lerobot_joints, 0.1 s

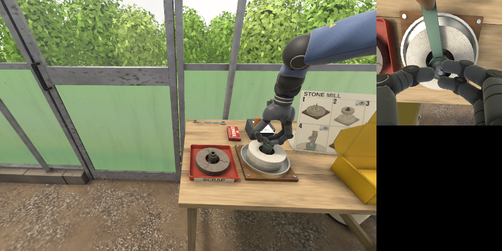R joints 140 36 -138 116 -62 28 -115, 689 -269 924, -1 -1 -100, 8 -100 1, 6, tips 0 -18 159, 15 13 160, -15 8 160. Torso joints 495. Base. Head 7 32. Camera 144 5 1332, 84 10 -54, 12 -99 0
{"j1.pos": 139.9, "j2.pos": 36.4, "j3.pos": -138.5, "j4.pos": 115.7, "j5.pos": -61.7, "j6.pos": 28.3, "j7.pos": -115.1, "grip.pos": 4, "thumb_x.pos": 0.0, "thumb_y.pos": -18.3, "thumb_z.pos": 158.6, "index_x.pos": 15.2, "index_y.pos": 12.7, "index_z.pos": 160.3, "middle_x.pos": -15.2, "middle_y.pos": 8.3, "middle_z.pos": 160.1, "t1.pos": 495.2, "forward.pos": 0.0, "left.pos": 0.0, "turn_left.pos": 0.0, "pan.pos": 6.9, "tilt.pos": 32.4}

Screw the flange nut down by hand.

{"j1.pos": 139.4, "j2.pos": 36.8, "j3.pos": -137.8, "j4.pos": 115.5, "j5.pos": -62.3, "j6.pos": 28.2, "j7.pos": -109.3, "grip.pos": 0, "thumb_x.pos": 0.0, "thumb_y.pos": -11.1, "thumb_z.pos": 156.1, "index_x.pos": 15.2, "index_y.pos": 6.7, "index_z.pos": 157.8, "middle_x.pos": -15.2, "middle_y.pos": 7.1, "middle_z.pos": 158.1, "t1.pos": 495.2, "forward.pos": 0.0, "left.pos": 0.0, "turn_left.pos": 0.0, "pan.pos": 6.9, "tilt.pos": 32.4}
